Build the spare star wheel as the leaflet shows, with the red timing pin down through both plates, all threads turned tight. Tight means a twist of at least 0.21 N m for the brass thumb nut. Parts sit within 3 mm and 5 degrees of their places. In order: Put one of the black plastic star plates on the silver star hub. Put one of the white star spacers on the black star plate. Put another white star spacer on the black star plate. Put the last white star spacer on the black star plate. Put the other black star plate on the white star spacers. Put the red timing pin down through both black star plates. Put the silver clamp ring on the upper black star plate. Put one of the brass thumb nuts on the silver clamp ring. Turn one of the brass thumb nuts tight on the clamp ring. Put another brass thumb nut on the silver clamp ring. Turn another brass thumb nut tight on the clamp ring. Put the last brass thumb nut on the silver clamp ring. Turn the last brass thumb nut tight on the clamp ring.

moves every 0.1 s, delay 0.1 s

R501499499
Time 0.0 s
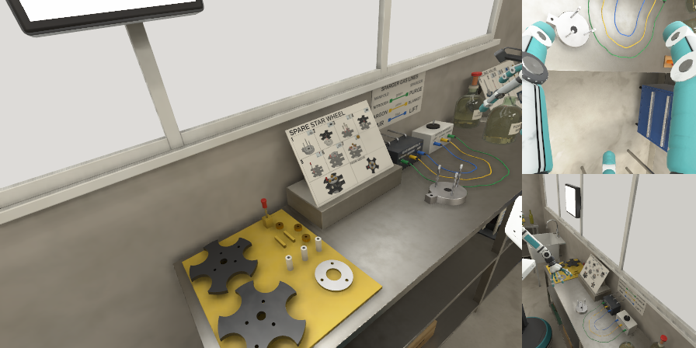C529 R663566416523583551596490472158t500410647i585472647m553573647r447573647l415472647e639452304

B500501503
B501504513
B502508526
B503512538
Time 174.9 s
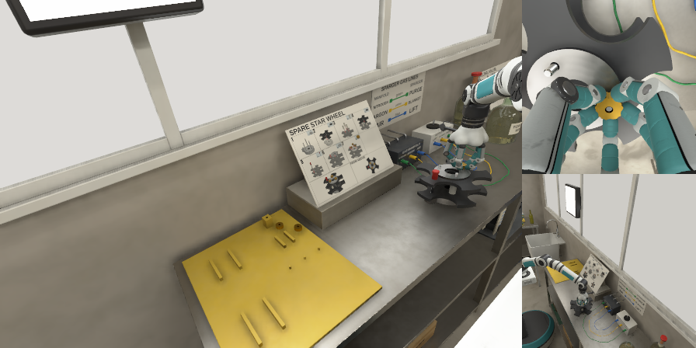C529 R666635461499600500578500438023t500481646i518492645m513514646r490517646l481496646e630542371

R500500499500529500500i482509489m484485487r509481488l521503488
R500500499500526500500
R500500499500517500500i483511489m482486487r508480488l521501488
hold
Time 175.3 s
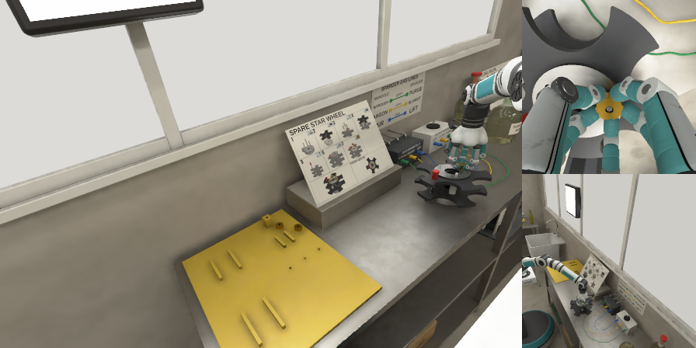C529 R666635461499600500554500416023t500481646i518492645m514514646r491517646l481496646e630542371

Ri483512489m481486487r507479488l521500488
hold
Rt500511494i487508492m485489491r507485492l516501492
Rt500504498i495503497m495496497r502494497l506500497
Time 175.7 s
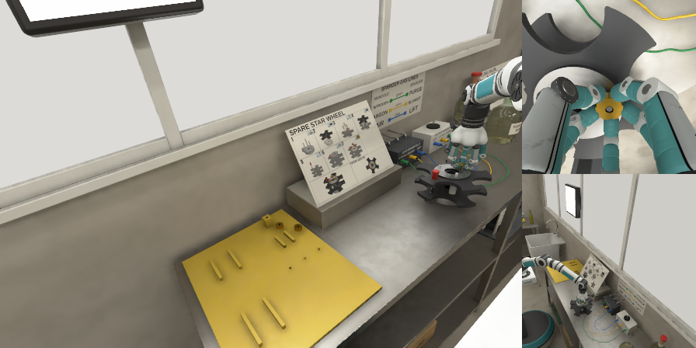C529 R666635461499600500552500414023t500481646i518492645m513514646r491517646l481496646e630542371

Rt500499500i500499500m501500500r500501500l499500500
hold
Rt500499500i501500500m500501500
Rm500501500r499500500l500499500
R500500498t500497500i503500500m501503500r498502500l498498500
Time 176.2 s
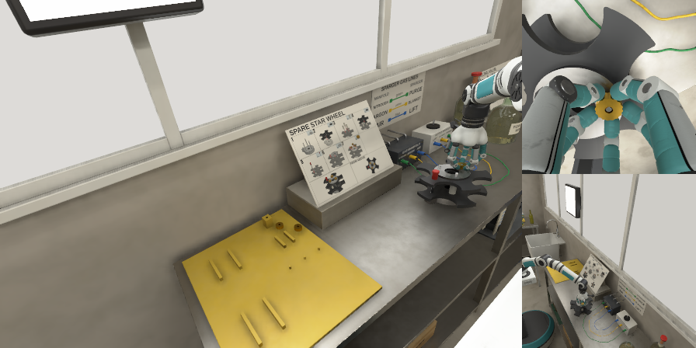C529 R666635461499600500551500414027t500479646i519491646m515515646r490519646l479497646e630542371

Rt500495500i506500500m502505500r496503500l496497500
Rt500494500i506500501m502505500r495503500l495496500
Rt500497500m501504500r496502500
Rl498498500
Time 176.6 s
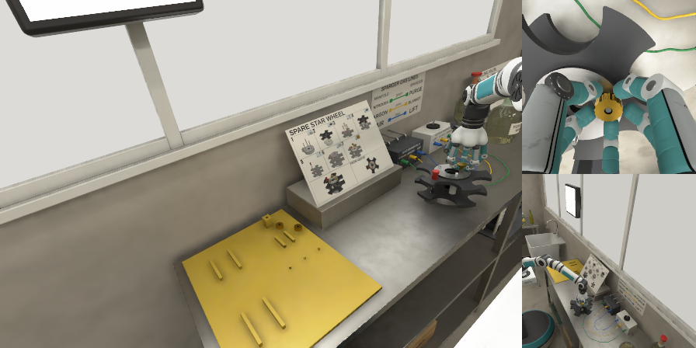C529 R666635461499600500551500414035t500474646i523491646m516519646r487521646l476494646e630542371

Ri501501500
Rm499501500r499500500
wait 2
Rt500503500i497501500m498498500r501498500l502500500
Rt500507500i494502500m496495500r503495500l506501500
Rt500507500i496501500m495492500r505492500l509502500
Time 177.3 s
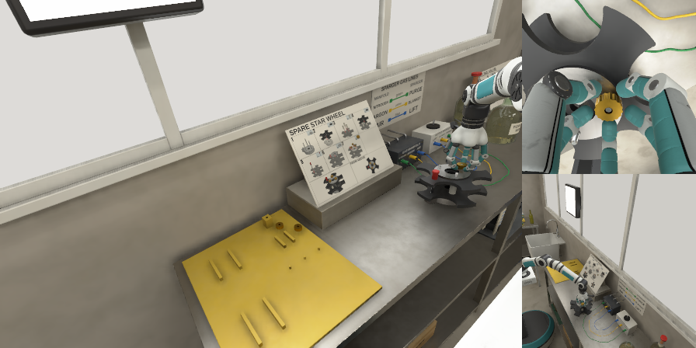C529 R666635461499600500551500414034t500476646i523492647m514520646r485521646l476492646e630542371

Ri495501500m497496500r502496500l504501500
Rt500499500i495501500m497496500r503496500l504502500
Rt500499500m500500499r500501500l499500500
Rt500505498i495502497m496494497r504495497l506502497
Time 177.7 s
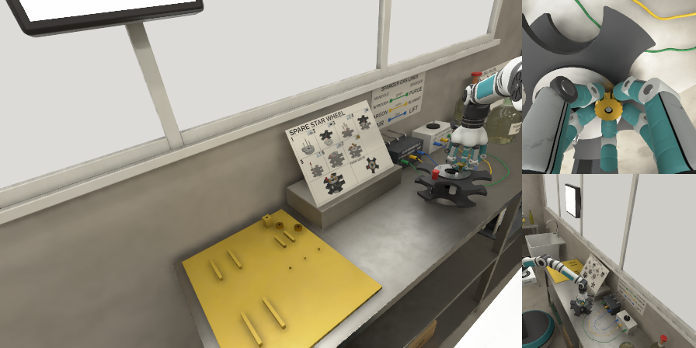C529 R666635461499600500551500414027t500478647i520493647m512517647r487517647l479493647e630542371

Rt500512495i487505492m491487492r509487492l515505492
Rt500514493i484506490m489484490r511485490l518506490
Rm489485490
Rt500512494i485505491
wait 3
R500498499500503499500
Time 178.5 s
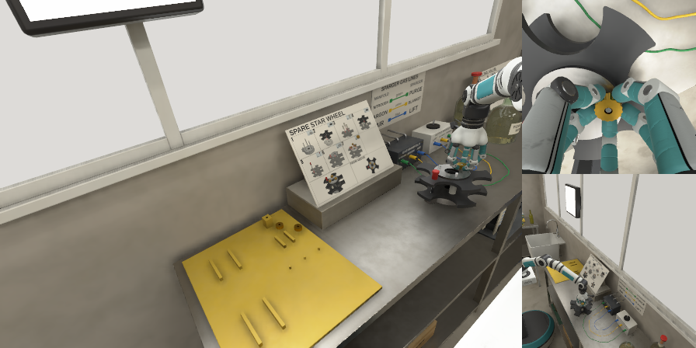C529 R666636461499600500551500414024t500480646i519494646m512516646r489516646l481494646e630542371

R500498499500509499500
R500498499500514500500
R500498499500515500500
R500498499501515500500
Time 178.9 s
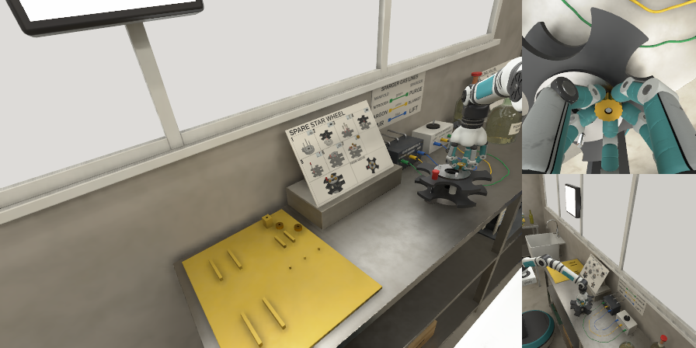C529 R666636461500600500538500408024t500480646i518493646m512515646r490517646l480495646e630542371

R500498499501515500500t500512493i485507491m486486489r508483490l518503490
R500498499500515500500t500514492i483509489m484485487r508480488l521502489
R500498499500515500500t500515492i482511488m482484486r509478487l523501488
R500498499500512500500t500516491i482513487m480484485r508477486l524500486
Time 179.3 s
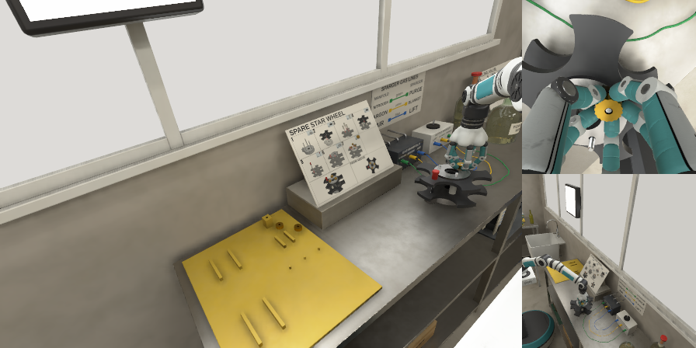C529 R666636461500600500517500402023t500481646i517491645m514513646r492518646l481497646e630542371

Rl524498487
R500497499500502500500i483515488m479486485r506477487l524497487
hold
Ri484516488m478486485r505476486l524495487
Rt500508496i491506495m490492494r504488494l512500494
Rt500499500i500499500m500499500r501500500l500501500
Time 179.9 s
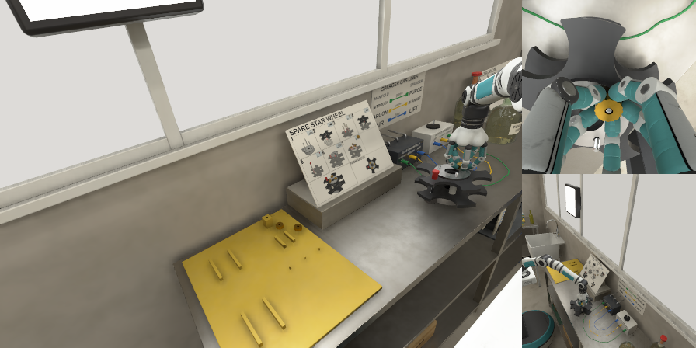C529 R666636461499600500510500401022t500481646i517491645m514513646r492518646l481497646e630542371

Rm500501500r500501500l499501500
Ri501500500m500501500r499500500
Rt500500499r499499499l500499499
Rt500499499i502500499m500501499r499500499l500499499
Rt500495500i505499500m502504499r496503499l496497499
Rt500494501i506501501m502507500r494503500l496496500
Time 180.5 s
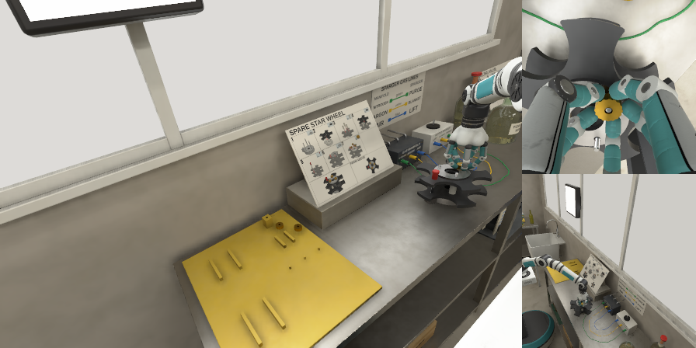C529 R666635461500600500509500400027t500479646i518490646m516514646r491520646l478497646e630542371

Rm501507501r494502501l496495501
Ri504502501m499505501r496500501
hold
Ri502501500r499499500l500499500
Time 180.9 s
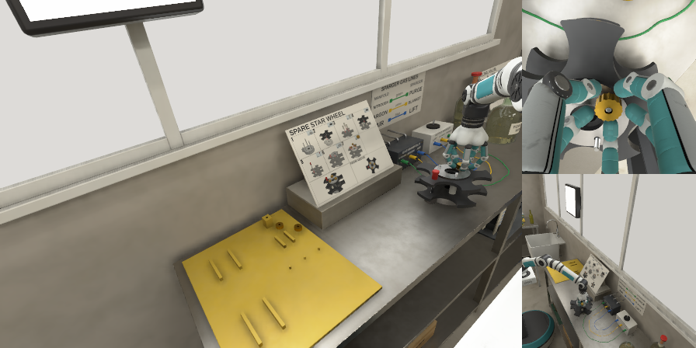C529 R666635461500600500509500400038t500473647i524491646m517521647r486522646l474493646e630542371

hold
hold
R500488498
R497476498501499499500
R486468495503490498500
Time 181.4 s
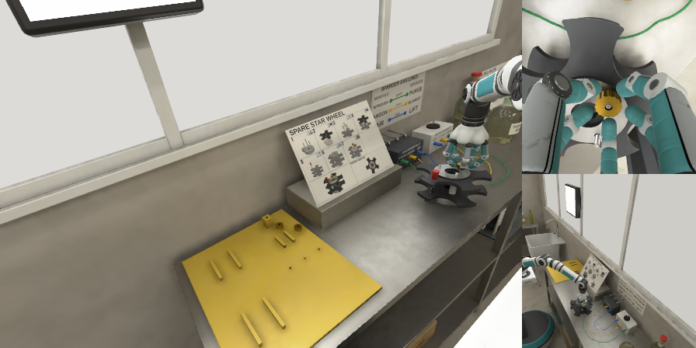C529 R666631461500600500510500400038t500473647i526492646m516522647r484522646l474492646e629539370

R472466492506479496500
R461468490508470494500
R455473488509464493500
R451479488509462493500
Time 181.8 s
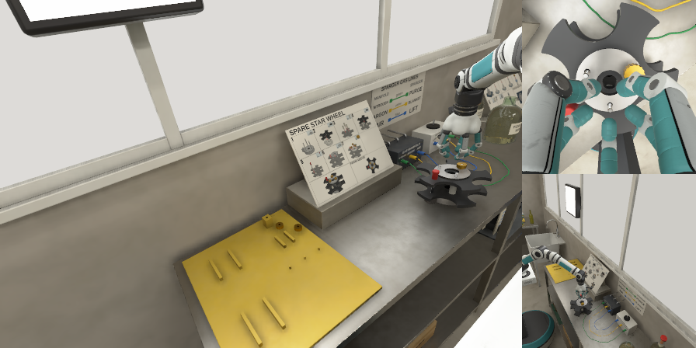C529 R653619458505599510543507410038t500473647i526492646m516522647r484522646l474492646e622525362

R450481488508461493500
R450485488507460492500
R449488488506459491500
R449491487504459491500
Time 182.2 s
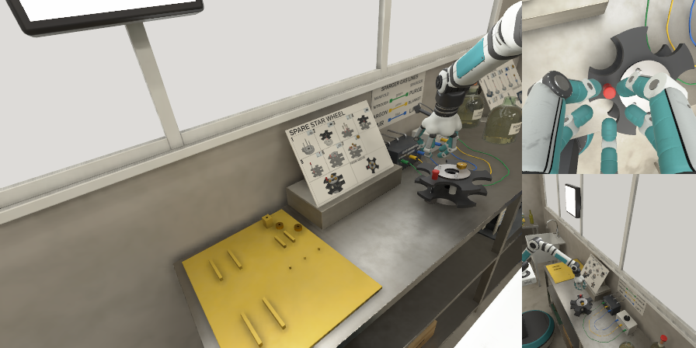C529 R632612454506596526587508451038t500473647i526492646m516522647r484522646l474492646e611509349

R449494487503458490500
R449497488502458489500
R449499489501458489500
R449500489501458489500
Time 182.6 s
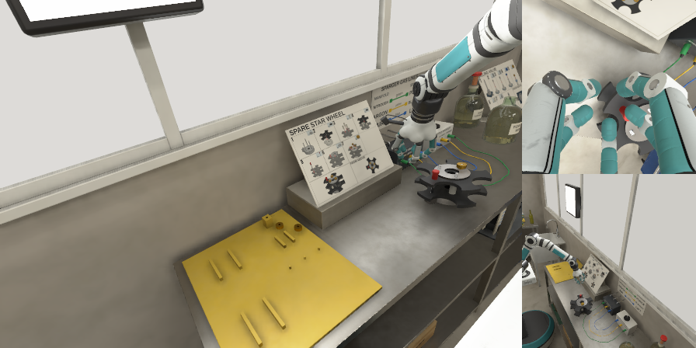C529 R609610449503594533599493512038t500473647i526492646m516522647r484522646l474492646e603503340

R449502488502458489500
R449504488502458489500
R449505488501459489500
R449507489501459490500
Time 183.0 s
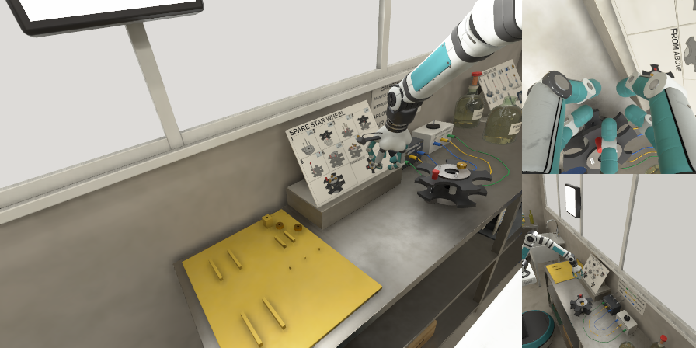C529 R586612445498594535571476567038t500473647i526492646m516522647r484522646l474492646e597501336

R450509489502458490500
R451511489502458490500
R451511489502458489500
R451513489503458489500
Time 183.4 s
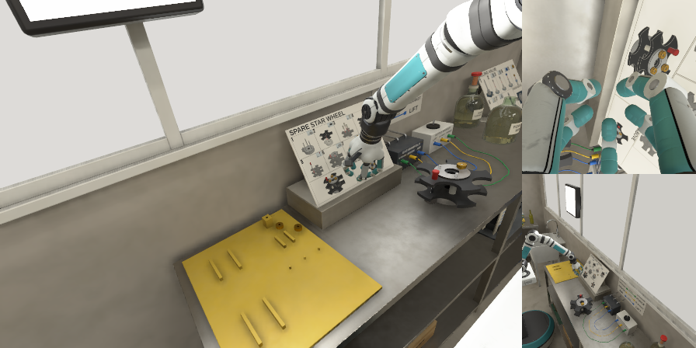C529 R564616440491594534514467593038t500473647i526492646m516522647r484522646l474492646e591501336

R451515489503459490500
R452518489503460490500
R453520490504461490500
R454523491505463491500
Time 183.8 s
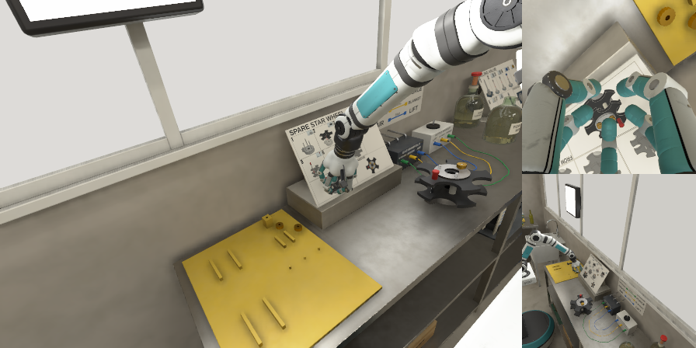C529 R540625435486594531446466577038t500473647i526492646m516522647r484522646l474492646e581505340

R456525491505464491500
R457528490505465491500
R459528491506466492500
R463526491505469493500
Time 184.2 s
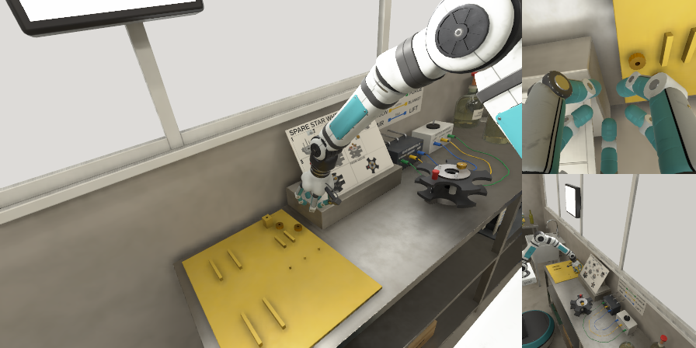C529 R520637431483594531411472536038t500473647i526492646m516522647r484522646l474492646e571512345

R469522493505474494500
R478517495504481496500
R486511496502488498500
R494504498501494499500
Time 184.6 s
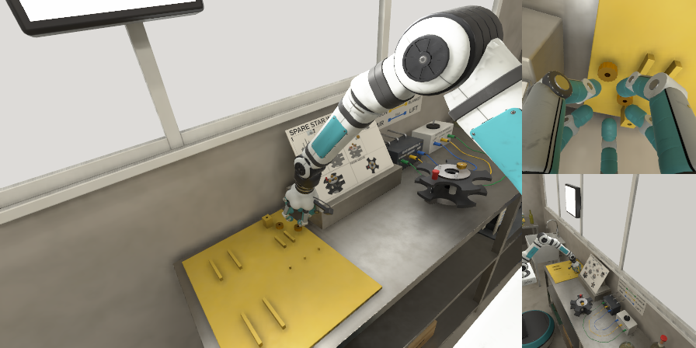C529 R510645429481593530403477508038t500473647i526492646m516522647r484522646l474492646e565516348

hold
R501499500
hold
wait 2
R503499500
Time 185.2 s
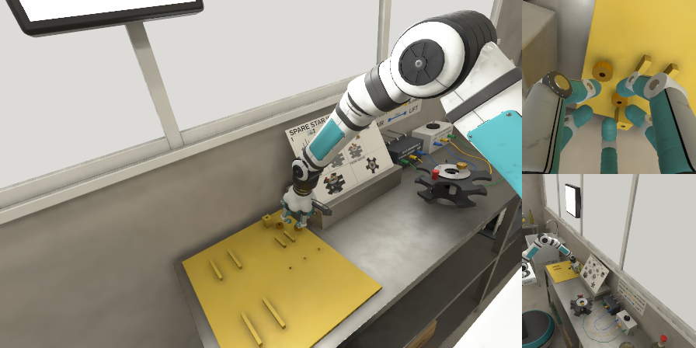C529 R509645429480593530403478504038t500473647i526492646m516522647r484522646l474492646e564517348

hold
R503499500
R502499500
hold
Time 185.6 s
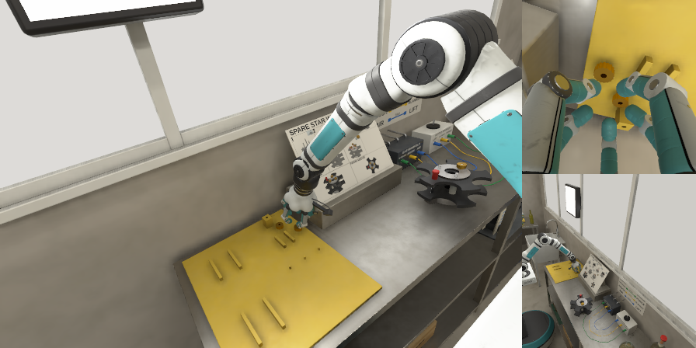C529 R509646429480593530403478505038t500473647i526492646m516522647r484522646l474492646e564517348

hold
Rt500490500i494502500m495493500r504495500l491497500
hold
Rt500492500m495493500
Rm495494500
hold
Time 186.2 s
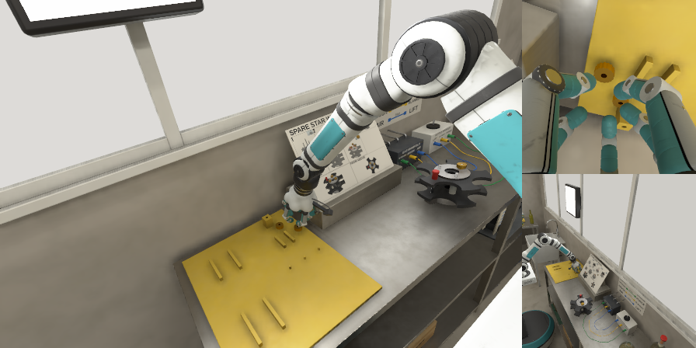C529 R509646429480593530403478505036t500464647i521493647m512516647r488518647l467489646e564517348

hold
hold
hold
hold
R500502501497500498500
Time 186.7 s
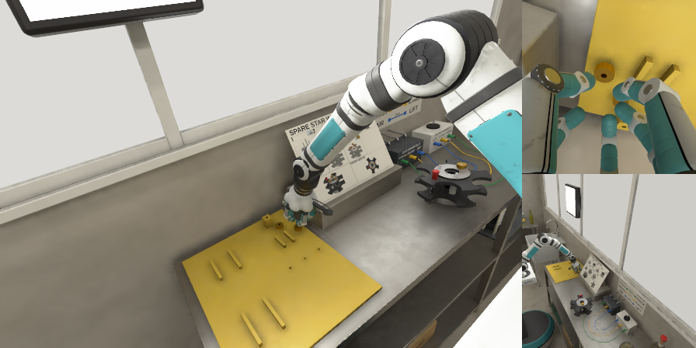C529 R509646429480593530403478505032t500463647i520493646m508512647r488517646l466489646e564517348

R499505502493500496500
R498510504489500494500
R497512505487500492500
R497514505486500491500
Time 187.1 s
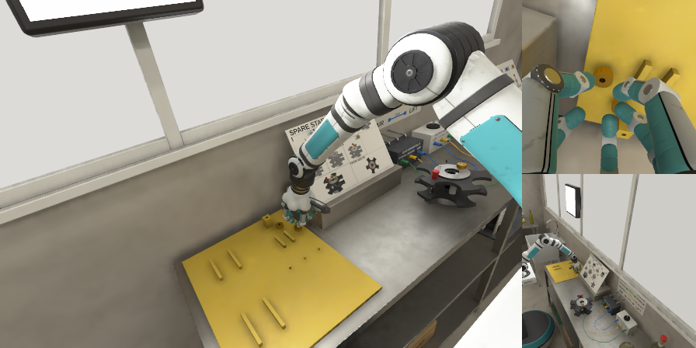C529 R509648430486597521402484506032t500463647i520493646m508512647r488517646l466489646e562522352

R497514504487500491500
R498516503490500493500
R499518502493500496500
R501516500
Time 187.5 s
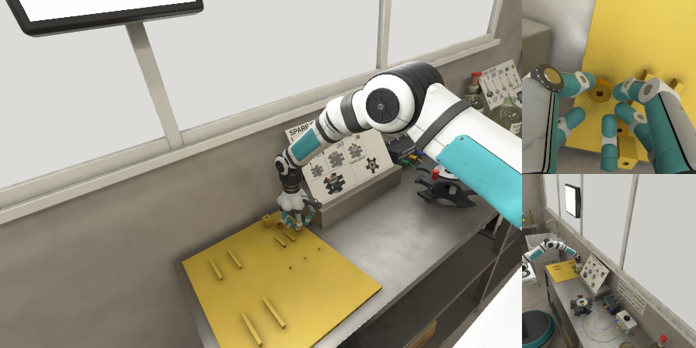C529 R507656431499600501400499508032t500463647i520493646m508512647r488517646l466489646e556538361

R502512500
R501506500
hold
hold
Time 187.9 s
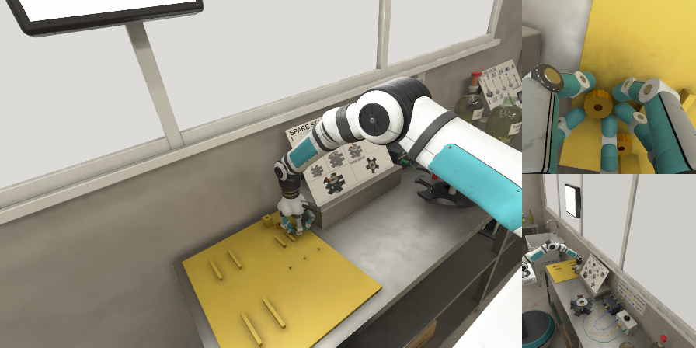C529 R507661431500600500400500508032t500463647i520493646m508512647r488517646l466489646e555540362

hold
Rt500510500i495502500m496495499r503495500l505502501
hold
Ri495502500m496494498l505502501
Rt500505500i495502500m496494498r503496500l507502500
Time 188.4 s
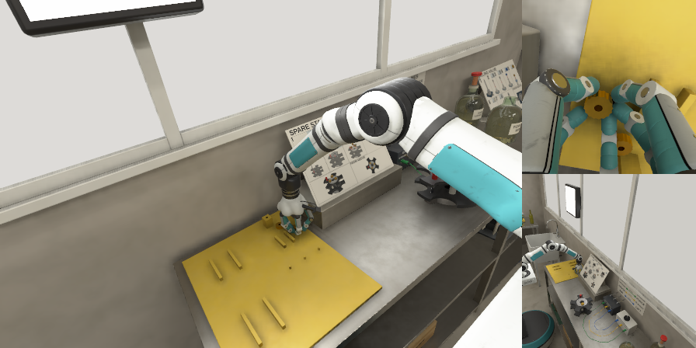C529 R507661431500600500400500508021t500471647i516495647m506509647r490513647l469490647e555540362

Rt500505499i495502500m495492495r503496500
Rt500507498i495502500m495491494r503496500l505501499
Rt500508497i495502499m494490493r503495499l508502497
Rt500508496i495502499r503495499l511503496
